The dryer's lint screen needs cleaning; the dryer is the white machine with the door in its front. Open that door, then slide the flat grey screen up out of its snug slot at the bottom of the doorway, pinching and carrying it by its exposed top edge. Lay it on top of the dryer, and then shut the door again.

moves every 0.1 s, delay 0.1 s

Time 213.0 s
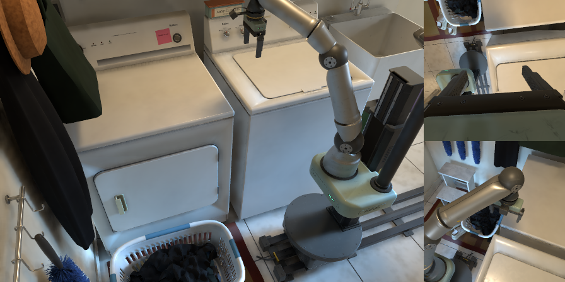C543 R537668561500600500469500595110e605655523

hold
B505500500
B518500500
B534501500
B545501501
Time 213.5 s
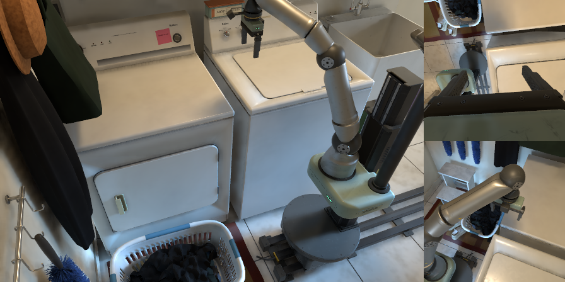C543 R532668560500600500469500595110e602655522

B547500501
B541501500
B528501500
hold
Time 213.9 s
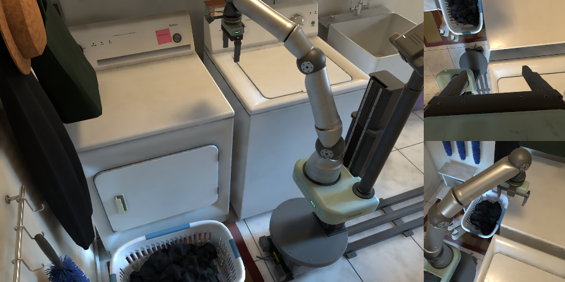C543 R514668552500600500469500595110e584655516

hold
hold
hold
hold
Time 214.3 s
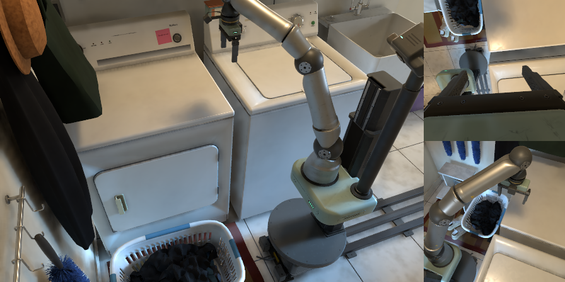C543 R513668552500600500468500595110e582655515

hold
hold
R497508488500500502500
R494516475499501505500
R492522464499501507500
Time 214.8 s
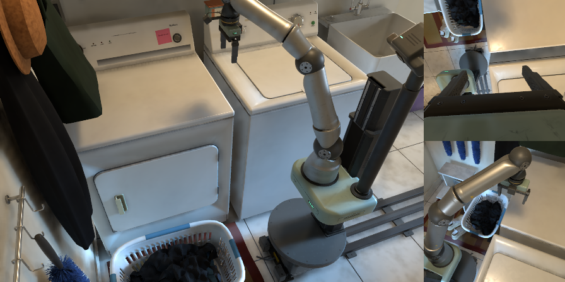C543 R512670551499600500469500595110e583654513

R490526460499502507500
R489528456499502508500
R489528457498501509500
R489528457498501508500
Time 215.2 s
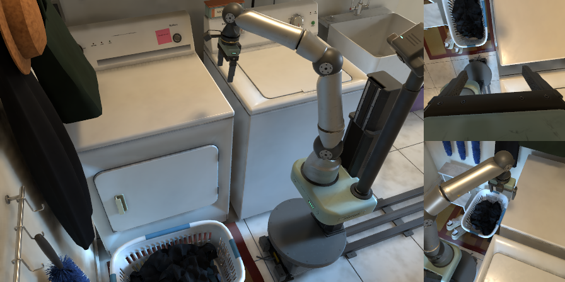C543 R508681533488599499471498596110e596649504

R488528457498502508500
R486530458498502509500
R484531461499502510500
R481533464499502510500
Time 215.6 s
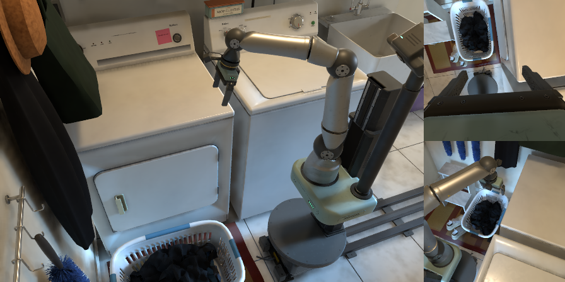C543 R502694514475597496474497596110e605648499

R479534466498502510500
R476536469498502511500
R474537472498502511500
R473538475498502511500
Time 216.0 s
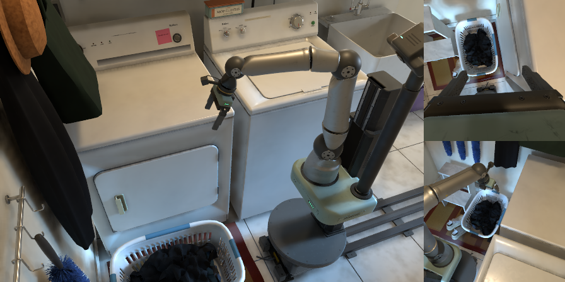C543 R493710499460592496478495597110e606647497

R471538478498502512500
R469538480498502512500
R468539482498502512500
R467539485498502512500
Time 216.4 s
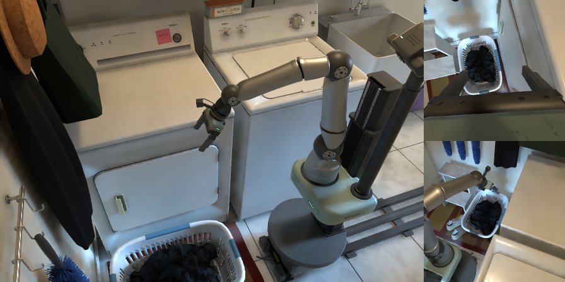C543 R480727488445583494482495598110e598649497

R466539487498502512500
R465539489498502512500
R465540489498502512500
R465540490498503512500
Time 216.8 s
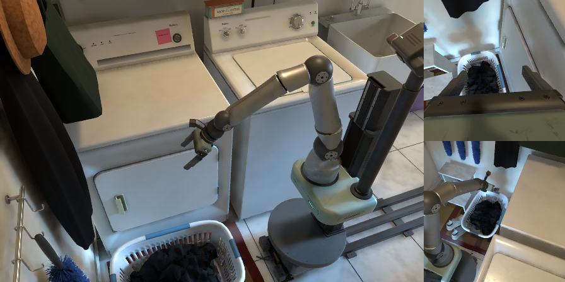C543 R466744482431572494486495599110e582653495

R465539490499503512500
R465537491499502512500
R465538492499502512500
R465538493499503513500
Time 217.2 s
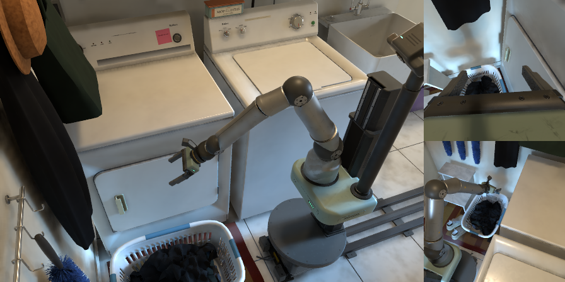C543 R451761477419559494490496599110e563664479

R465539491499503513500
R465539492498503512500
R465539492498502512500
R466539491499502512500
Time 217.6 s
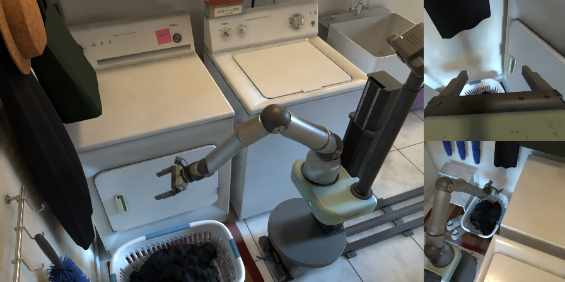C543 R436778473410543496495498600110e546683466

R467538491499503511500
R472531493499502510500
R479524495499501508500
R489514498e493525493
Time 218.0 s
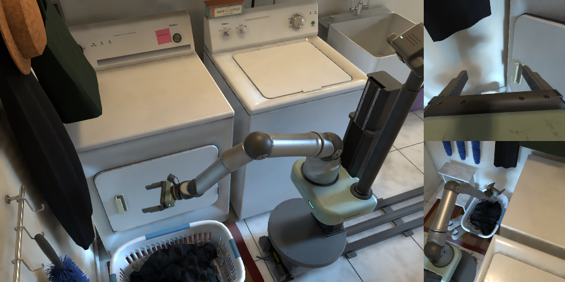C543 R422794469404528498498500600110e534707460

Re499509495
R499500500
hold
hold
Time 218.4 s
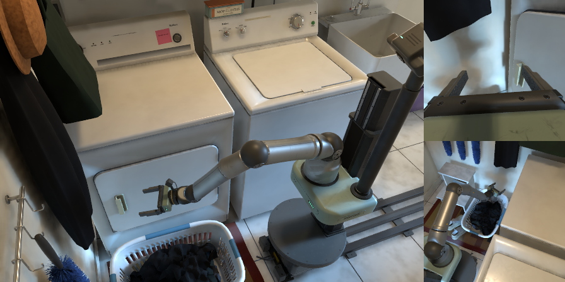C543 R419797468403525499499500600110e533713458

R500504501e500504500
R500511500e500511500
R500518500e500518500
R500523500e499523500
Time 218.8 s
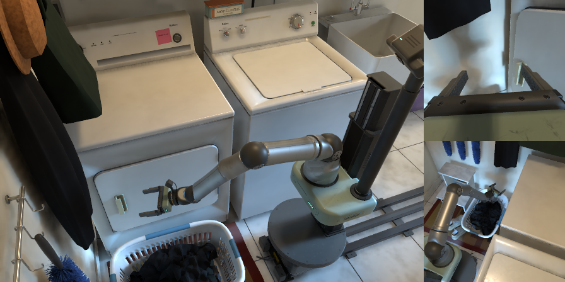C543 R419800468403525499499500600110e533715458

R500526500e498526500
R500523500e499523500
R500522500e499521500
R500518500e500519500
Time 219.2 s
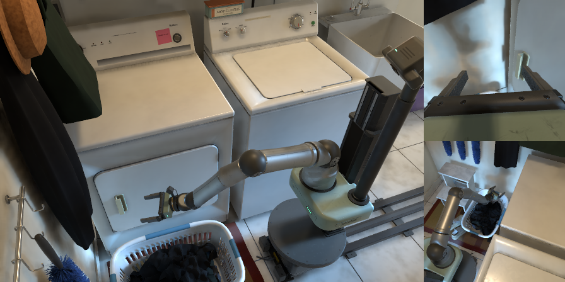C543 R419810468403525499499500600110e532726458

R500518500e500519500
R500518500e500519500
R500519500e500519500
R500518500e500519500
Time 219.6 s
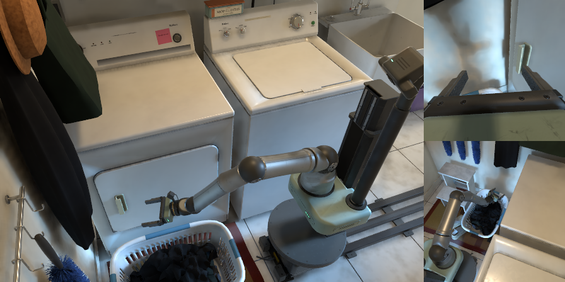C543 R419819468403525499499500600110e532734458

R500514500e501515501
Re501508501
hold
R500499500
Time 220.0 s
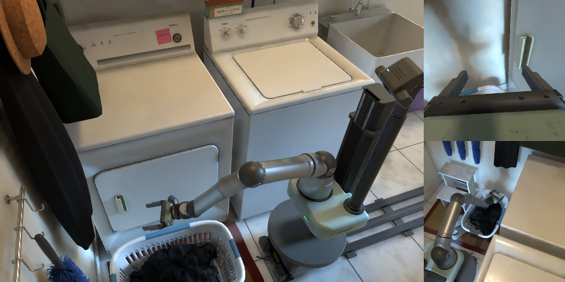C543 R419825468403525499499500600110e533740458

hold
R500501500
R499501500
R491501504500501501500
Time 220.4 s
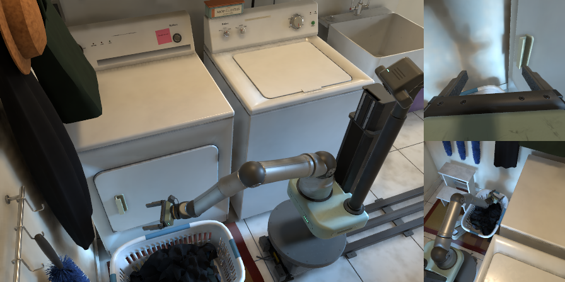C543 R419825468403525499499500600110e533740458

R480503509
R471505512
R465505514500501500500
R464505515
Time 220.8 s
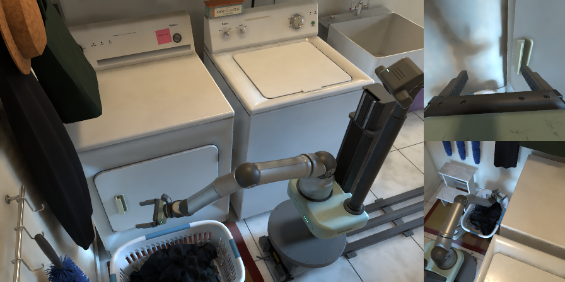C543 R409826472403524500500500600110e529746461

R465504515
R471504512500501500500
R478504507
R484503503
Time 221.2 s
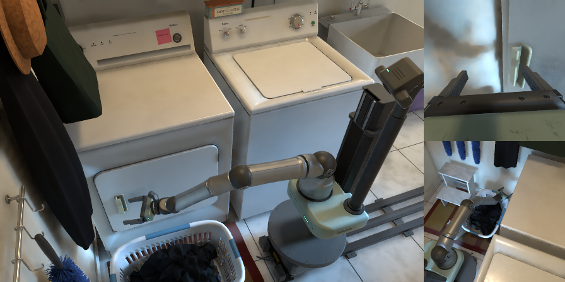C543 R395828478403524501501500600110e524758469

R487502504
R488502501
R488503501
R488504501
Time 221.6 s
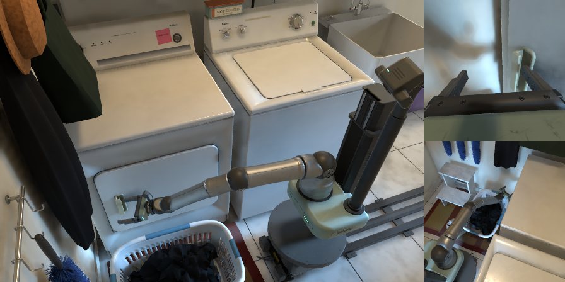C543 R389829479403524501502500600110e522765473

R489503501
R493502500
hold
hold
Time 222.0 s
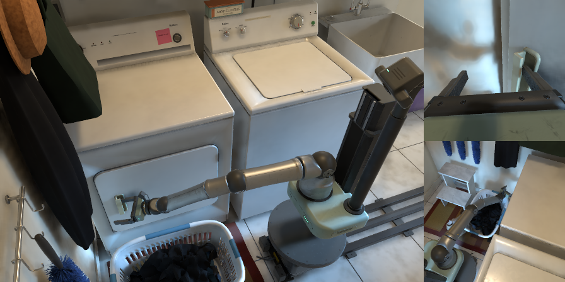C543 R385830479403524501502500600110e521773476

hold
R503500494500499500500
R506500488500497500500
R509499483500496500500
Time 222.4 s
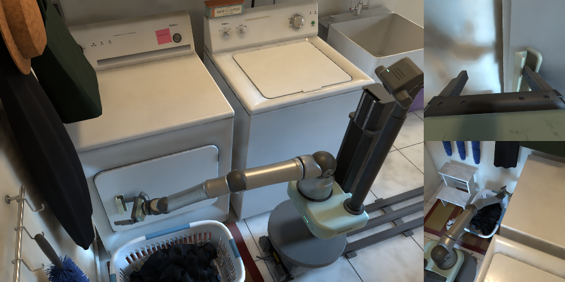C543 R386830478403524500500500600110e521772476

R513499475500495500500
R520499462500491500500
R527500454500489500500
R531500453500488500500
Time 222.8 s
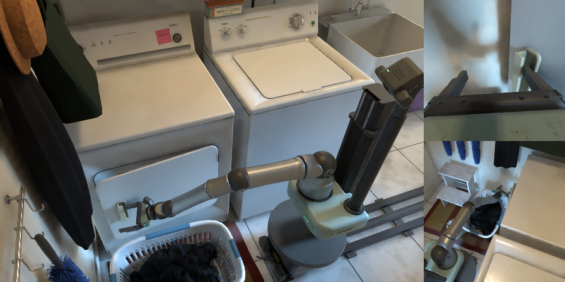C543 R393830466403524490490500600110e523765472

R534501453500487500500
R537500455500487500500
R539500456500487500500e511478482
R541500458500487500500
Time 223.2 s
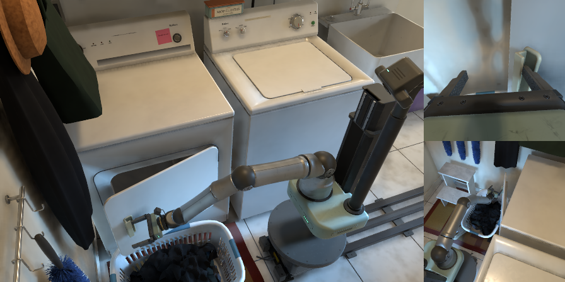C543 R408830447407524473472500596110e526753464

R543501460500487500500
R545501463500487499500
R547501465500487499500
R548500467500487500500
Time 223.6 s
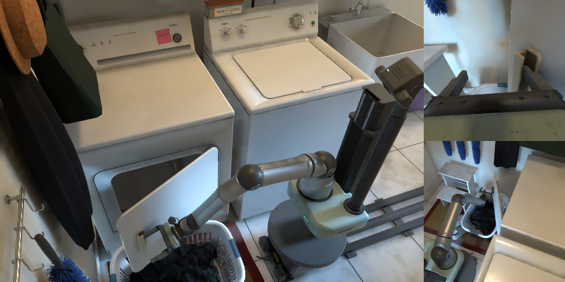C543 R428830430414524456454500589110e531744458

R550500469500487500500
R551500472500487500500
R552501475500487500500e511488489
R553501477500487500500e511490489
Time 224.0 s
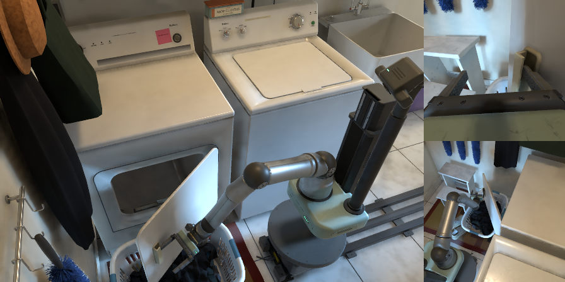C543 R450830417424524440438499578110e536737453

R554501479500487500500e511490491
R555500483499487500500e510490493
R554500485500487500500e509491493
R545500489500489500500e507493494
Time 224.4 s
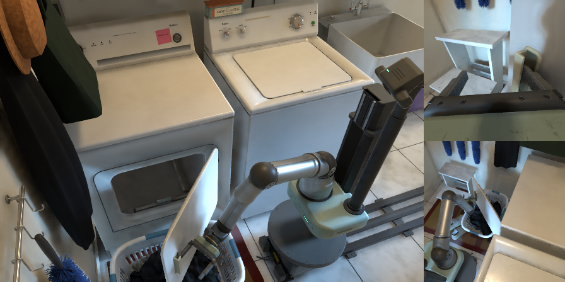C543 R474830409437524426424500565110e541732449

R534501492500492500500
R518501496500495500500
R505500498
hold
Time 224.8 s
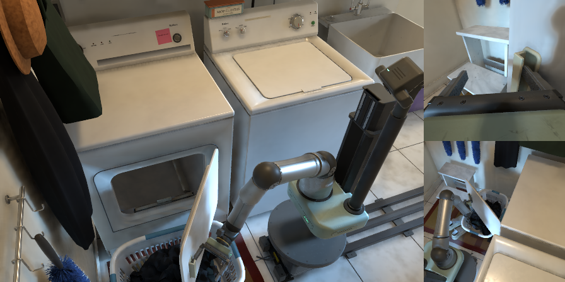C543 R486830406444524421418499557110e544729447

hold
R507497511
R513493520500501499460
R513489521502503497460
